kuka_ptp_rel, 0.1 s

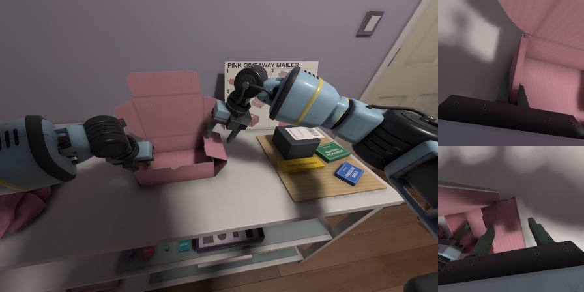R joints 124 27 -78 80 -88 78 -125, 635 -79 93, 18 37 -91, 0 -93 -37, 71. L joints 127 40 -96 102 65 -73 68, 625 185 22, 48 0 -88, 0 -100 1, 9. Torso joints 284. Base. Head -9 40. Camera 232 -14 394, 76 -12 -64, -16 -99 0

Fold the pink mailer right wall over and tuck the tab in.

R: PTP_REL {A1 0.14, A2 -1.79, A3 -0.35, A4 -1.02, A5 -0.49, A6 0.01, A7 0.36}
R: GRIP(65.0)
L: GRIP(7.6)
